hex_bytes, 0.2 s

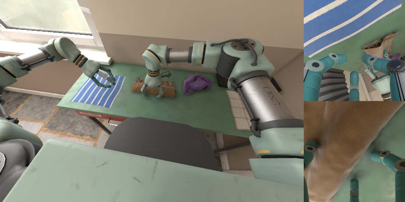R 7 485 386, -1 100 -2, -18 -2 -98, 92, tips 0 -79 147, 36 20 147, -36 21 147. L -227 418 405, 63 77 -10, 16 0 99, 33, tips 0 25 146, 21 -12 147, -21 -12 147. Base. Head 10 56. Camera 1243, 0 83 56, 100 0 0

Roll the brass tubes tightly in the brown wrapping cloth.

80682B8068008008005A1800800800800800800800800800800800800800800800C3E800800800800800800800800800800800800800800
